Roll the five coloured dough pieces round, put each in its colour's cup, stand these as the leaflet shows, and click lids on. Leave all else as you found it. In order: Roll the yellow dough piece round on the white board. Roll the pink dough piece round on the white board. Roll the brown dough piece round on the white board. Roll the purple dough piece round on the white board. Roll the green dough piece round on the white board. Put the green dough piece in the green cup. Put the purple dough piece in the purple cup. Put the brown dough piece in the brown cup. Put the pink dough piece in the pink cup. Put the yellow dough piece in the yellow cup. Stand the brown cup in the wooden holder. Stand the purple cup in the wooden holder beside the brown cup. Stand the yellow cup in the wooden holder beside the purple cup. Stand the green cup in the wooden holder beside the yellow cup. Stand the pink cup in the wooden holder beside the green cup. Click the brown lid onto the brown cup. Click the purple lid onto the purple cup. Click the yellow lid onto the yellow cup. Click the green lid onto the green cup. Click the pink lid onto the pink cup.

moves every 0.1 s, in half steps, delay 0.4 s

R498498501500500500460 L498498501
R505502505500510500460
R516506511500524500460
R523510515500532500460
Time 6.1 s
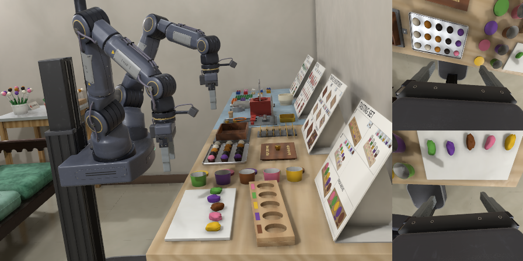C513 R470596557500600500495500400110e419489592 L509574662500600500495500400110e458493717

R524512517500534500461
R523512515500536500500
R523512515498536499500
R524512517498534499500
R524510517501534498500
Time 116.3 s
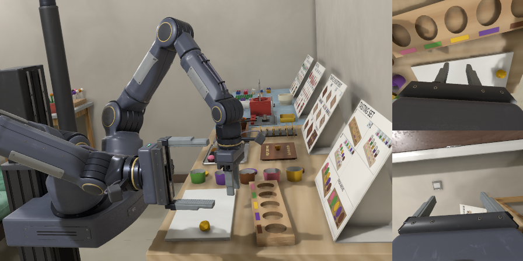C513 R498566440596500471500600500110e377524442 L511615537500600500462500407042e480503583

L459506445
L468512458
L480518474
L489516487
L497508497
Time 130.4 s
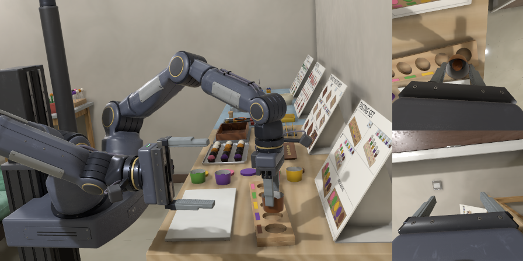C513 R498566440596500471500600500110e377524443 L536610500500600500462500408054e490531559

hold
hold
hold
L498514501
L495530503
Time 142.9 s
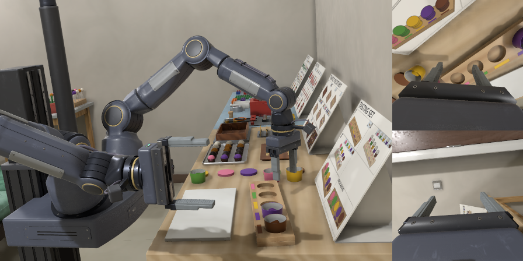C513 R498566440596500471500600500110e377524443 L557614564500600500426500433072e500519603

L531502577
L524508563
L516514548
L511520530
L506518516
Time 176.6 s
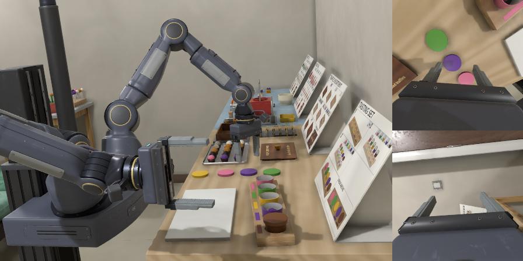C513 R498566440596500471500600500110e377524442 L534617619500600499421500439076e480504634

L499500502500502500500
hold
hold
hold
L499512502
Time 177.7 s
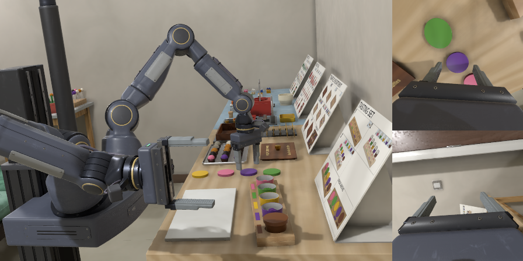C513 R498566440596500471500600500110e377524442 L535627622500600500421500439076e485509636

hold
hold
hold
L500498500500498500475
hold
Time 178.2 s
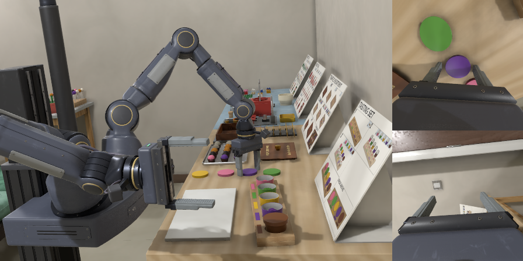C513 R498566440596500471500600500110e377524442 L534631622500600500421500439076e487511635

hold
L498500501
hold
hold
L498486499
L498458499
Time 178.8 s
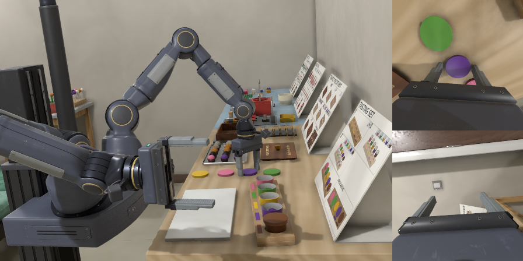C513 R498566440596500471500600500110e377524442 L535630622500600500421500438061e487511635

L499432487
L500418469
L501422444
L501438421
L501458405
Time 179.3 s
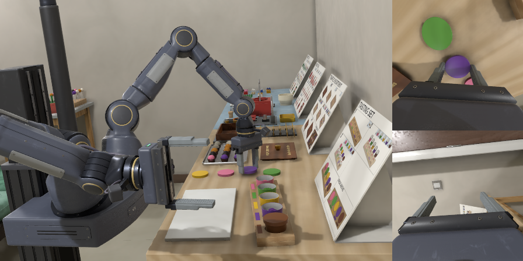C513 R499566440596500471500600500110e377524442 L535624622500600500421500438060e483506635

L501476399
L500486392
L500494392
L502498393
L502500393
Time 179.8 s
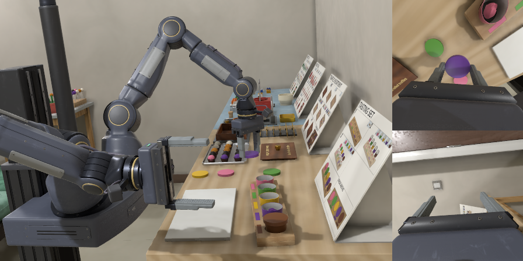C513 R498566440596500471500600500110e378524442 L535608602500600500421500438060e480501626

L501500390e528520443
L500498392e526522441
L502498395e524522436
L501498390e521526429
L500500392e517530428
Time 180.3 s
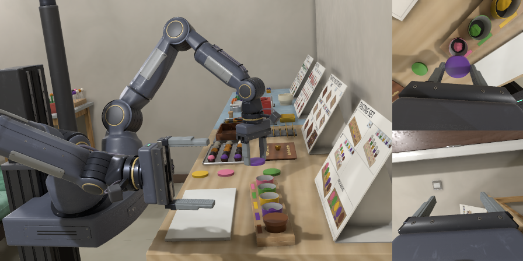C513 R498566440596500471500600500110e377524442 L536607572500600500421500438060e487504611

L502500395e516532428
L502498401e513532429
L501498411e509532436
L500500425
L498500437
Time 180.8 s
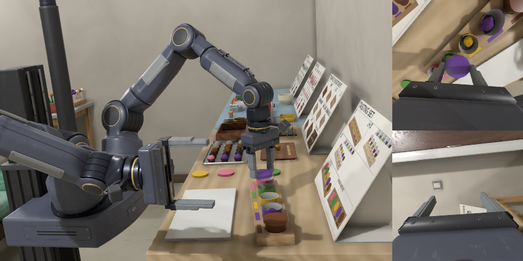C513 R498566440596500471500600500110e377524443 L537607543499600500421500438060e492511592

L499498450
L500498463
L500498477
L500498492
hold
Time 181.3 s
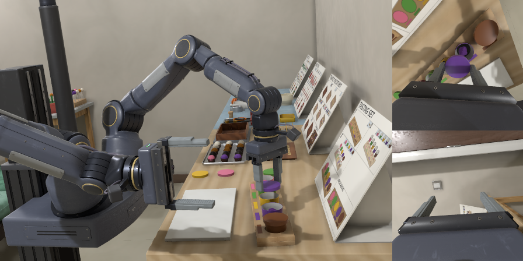C513 R498566440596500471500600500110e377524442 L537607521500600500421500438060e494519578

hold
hold
hold
hold
hold
L498520501
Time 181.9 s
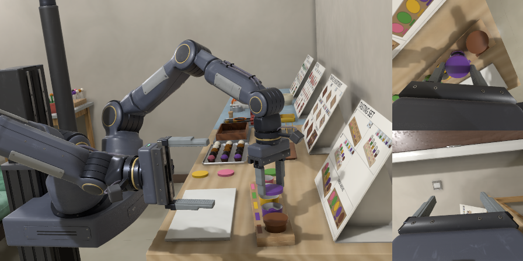C513 R498566440596500471500600500110e377524442 L537607516500600500421500438060e494521575

L498542499501502498500
L498548499
L499538502500500500500
L499530504
L499520504
L497514503
L499516502
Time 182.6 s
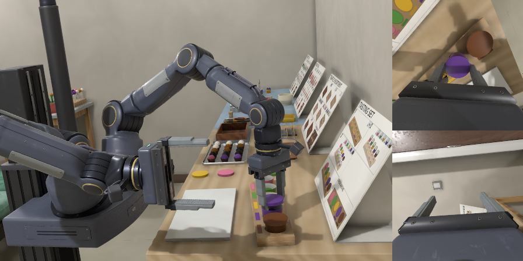C513 R498566440596500471500600500110e377524442 L537616516500600500421500439060e495525573

L499516502
L499520502
L499520504
L499518504
L499510504
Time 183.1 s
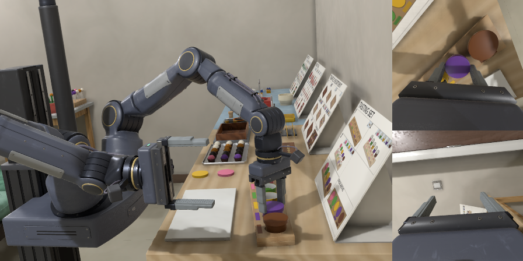C513 R498566440596500471500600500110e377524442 L537620516500600500421500439060e496526573

L499504504
L497502503
hold
hold
L499498502
hold
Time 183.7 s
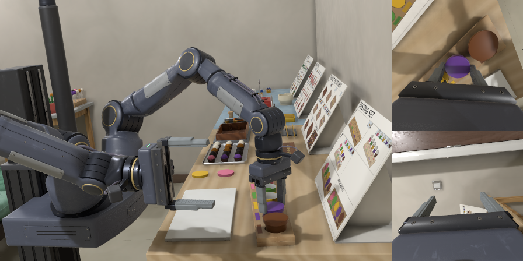C513 R498566440596500471500600500110e378524442 L538620516500600500421500439060e496526573

hold
hold
L498498501500500500516
hold
hold
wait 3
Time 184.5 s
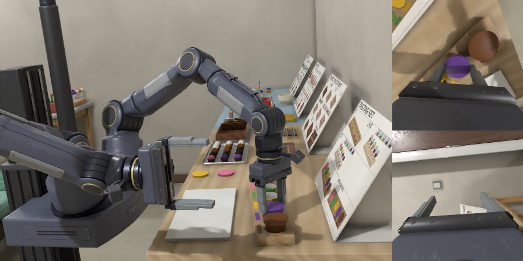C513 R498566440596500471500600500110e377524442 L538619516500600500421500439060e496526573

L499498504
L495484509
L493464517
L483462541
L470476573
L462490595
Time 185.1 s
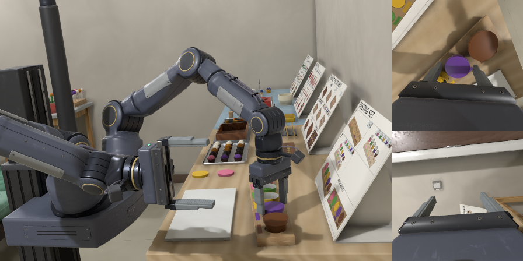C513 R498566440596500471500600500110e377524442 L537619516500600500421500439076e496525573

L456496602
L456498600
L459498599
L459498599
L458498602
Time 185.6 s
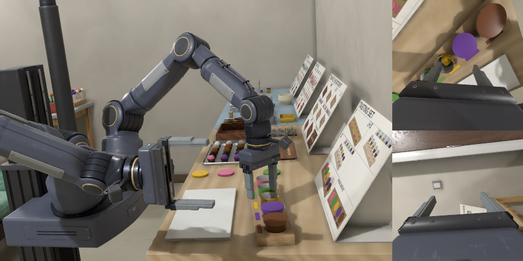C513 R498566440596500471500600500110e377524442 L530613533500600500421500439076e491511589

L458498601
L458498602
L459500599
L458500601
L458498601
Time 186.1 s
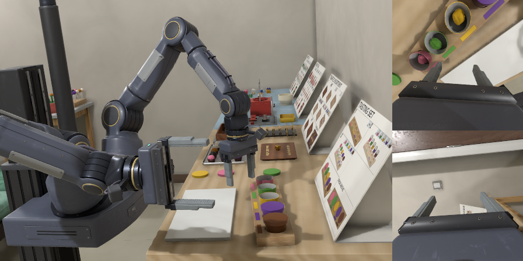C513 R498566440596500471500600500110e377524442 L519613559500600500421500439076e482500607

L458498602
L459500599
L456500602
L456498600
L458498601
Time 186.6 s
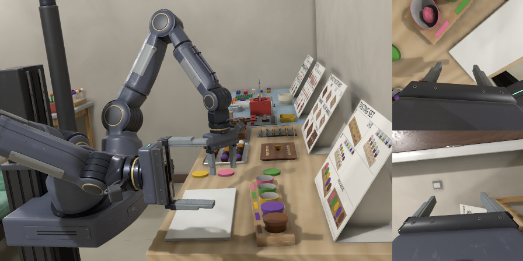C513 R498566440596500471500600500110e377524442 L508613586500600500421500439076e470494623

L460506593
L461512589
L470522573
L477534554
L487538534
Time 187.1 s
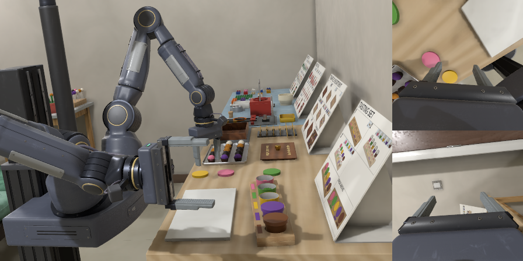C513 R498566440596500471500600500110e377524442 L497613613500600500421500439076e455490634

L493534517
L496522507
hold
hold
hold
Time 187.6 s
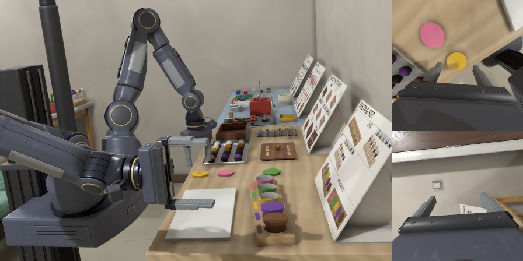C513 R498566440596500471500600500110e377524442 L490622628500600500421500439076e458492637

hold
L501512502
L501526502
L501530502
L499524502
L499518502
